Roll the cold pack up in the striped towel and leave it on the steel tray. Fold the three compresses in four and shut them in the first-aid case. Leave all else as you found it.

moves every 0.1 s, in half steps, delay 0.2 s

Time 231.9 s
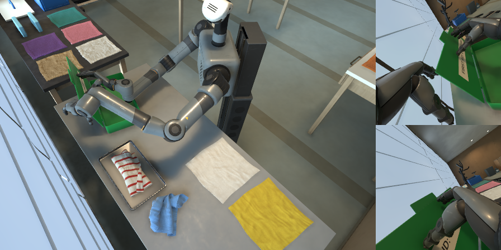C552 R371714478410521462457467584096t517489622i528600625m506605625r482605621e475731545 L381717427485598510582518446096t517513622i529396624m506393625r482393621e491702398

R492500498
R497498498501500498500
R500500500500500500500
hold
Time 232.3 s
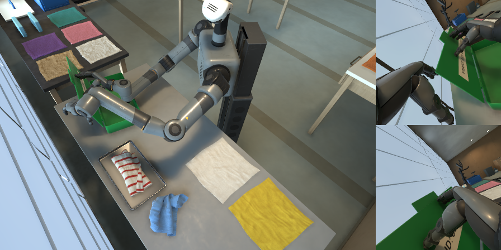C552 R370714477410522462456467584096t516488622i528600625m506605625r482605621e475730544 L381717427485598510582518446096t517513622i529396624m506393625r482393621e491702398

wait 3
Rt501501501
R500500500
hold
hold
R503500502503500499500 L502500497t500490502i500503501m500503500r500503500
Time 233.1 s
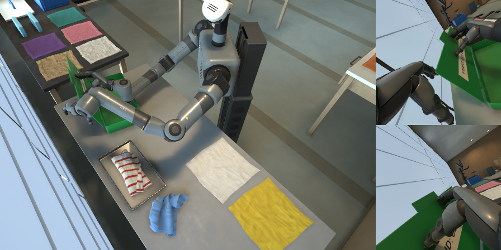C552 R370714477410522462456467584096t517489622i528600625m506605625r482605621e475730544 L381717427485598510582518446096t517513622i529396624m506393625r482393621e491702398

R507500504504500498500 L504498493500498500500t500484502i499509501m500508500r501508500
R515502506505498496500 L509496489500496500500t500482502i499511501m500511500r501511500
R523502509509498493500t499500500 L514496485498496499500t500487500i499510499m500511499r501510499
R531502514514496492500 L518496478498494499500t500488500i499508499m500511500r501511500
R537502517517496491500 L523496472499492497500t500487500i499510500m500512500r501511500
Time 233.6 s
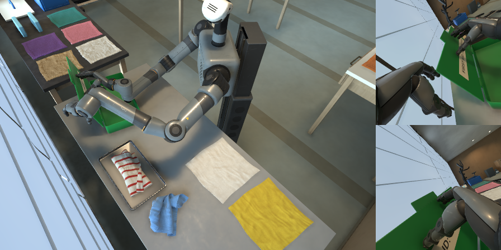C552 R372715478411526462455465582096t518489623i528600625m506605625r482605621e476732547 L382716425485598510583518448076t517497624i528406625m506403625r483403621e492702396

R543506518519496488500e511518537 L528494468499492497500i499512500m500512500r501512500
R546506516520494486500e510516538 L532496465498490499500i499512500m500512500r501511500
R548508517524492484500e512518535 L538496462498488499500i499511500m500512500r501512500
R548512517529490482500 L543498463499488497500t500498500i500505500m500505500r501506500
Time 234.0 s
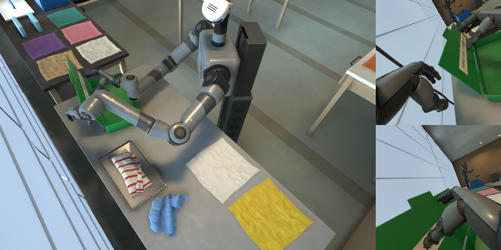C552 R381716482415537463449459575096t517489623i528600625m506605625r482605621e479737554 L388715418486599508586516452049t517483624i527419625m506417625r484417621e499702391

R543512514529486482500 L545498466498486496500i500504500m500505500r500505500
R539514509528480484500 L546500469498486496500t499497500i500502500m500503500r500503500
R536518505527478486500 L548504473499488495500t500499500m500501500r500503500
R537518501525478485500 L551508477500488496500t500490498i499507499m500503499
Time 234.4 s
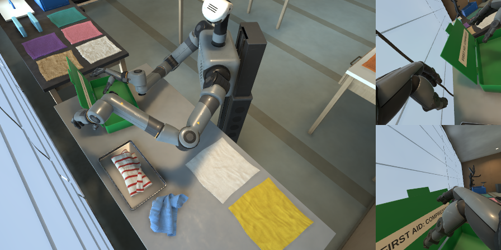C552 R391719485424555465437452561096t517489623i528600625m506605625r482605621e482740561 L397715410487599505591514461038t517481624i526427625m506426625r485426621e509701385

R534518497526478483500 L553510480500486496500t500497500i500502500m500501500
R532520493528478484500e496494523 L557512482499486495500t500491498i500505499m500504499
R531522490527478486500e493490519 L560514484499486495500t500503500i500497500m500500501
R529522489525478485500e495490513 L561516487499486495500
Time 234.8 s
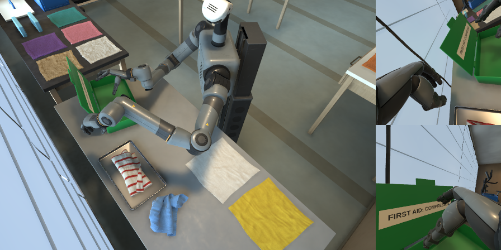C552 R400725485439572466421450536096t517489623i528600625m506605625r482605621e483740567 L410717405490599503595511472028t517475623i525432624m506429624r485428621e521700381

R528522488526478483500e490490508 L559516491498488496500t500505501
R524524486526478483500 L558516492499488497500
R519524488527478486500 L558516492500488496500
R516524489527478486500 L557516494499488495500
